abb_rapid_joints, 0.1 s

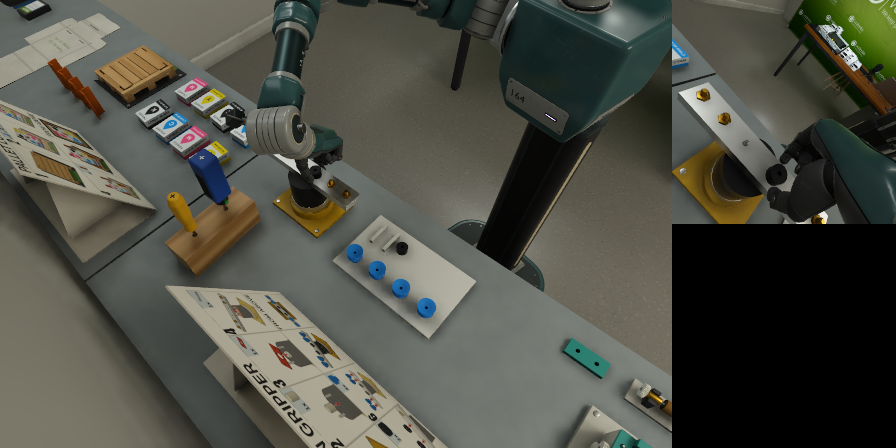R joints 109 32 -118 87 -59 108 21, 480 -176 148, 0 1 -100, -89 -46 0, 18, tips 14 24 124, 15 70 125, 6 43 72, -10 41 64, -22 40 57. Torso joints 640. Base. Camera 731 334 765, -28 -50 -82, -83 56 -6
MoveAbsJ [109.0,32.4,-117.9,87.4,-59.3,108.4,21.2], vmax, fine, tool0;
g_MoveTo 17.9;
Set_thumb [14.2,23.6,123.9];
Set_index [15.1,69.9,125.2];
Set_middle [6.3,43.1,72.5];
Set_ring [-10.4,41.2,63.6];
Set_little [-22.1,40.0,57.3];
Set_torso [639.7];
Set_base [0.0,0.0,0.0];

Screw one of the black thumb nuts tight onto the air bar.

MoveAbsJ [112.8,31.0,-120.7,96.4,-71.0,107.1,1.3], vmax, fine, tool0;
g_MoveTo 17.6;
Set_thumb [14.4,23.5,123.9];
Set_index [15.1,69.0,125.0];
Set_middle [6.3,43.1,74.5];
Set_ring [-10.4,41.3,64.8];
Set_little [-22.1,40.3,57.4];
